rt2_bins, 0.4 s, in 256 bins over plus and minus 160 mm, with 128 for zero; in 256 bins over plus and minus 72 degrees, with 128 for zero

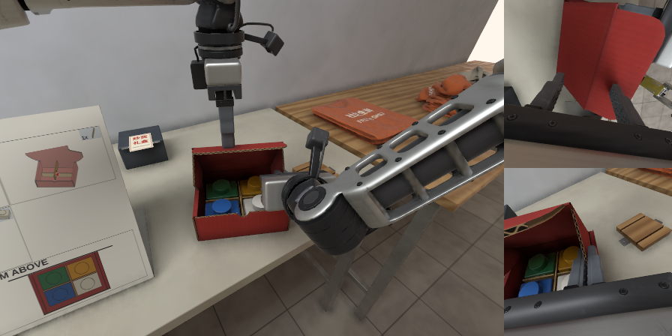R 485 -60 113, 90 13 -41, 14 -99 -1, 2. L 491 44 212, 0 0 -100, -99 -15 0, 69. Base. Head 0 36. Camera 128 0 392, 81 0 -59, 0 -100 0

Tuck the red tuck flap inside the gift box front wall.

0 128 128 128 128 128 128 255 123 127 111 128 128 128 93 128 128 128 128 128
